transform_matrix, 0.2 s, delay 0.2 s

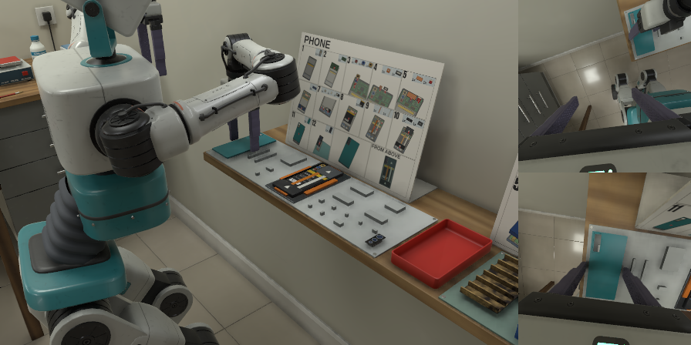R 408 103 19, 0 0 -100, 17 -99 0, 88. L 235 281 218, 0 0 -100, 0 -100 0, 128. Base. Camera -87 -1009 569, 38 79 -47, 89 -45 -4
right matrix: 0.986 0.168 0.000 0.408 0.168 -0.986 -0.001 0.103 -0.001 0.001 -1.000 0.019; gripper: 0.088
left matrix: 1.000 0.000 0.000 0.235 0.000 -1.000 0.000 0.281 0.000 0.000 -1.000 0.218; gripper: 0.128
base: 0.000 0.000 0.000

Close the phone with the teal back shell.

right matrix: 0.986 0.169 0.001 0.408 0.169 -0.986 0.000 0.103 0.001 0.000 -1.000 0.022; gripper: 0.066
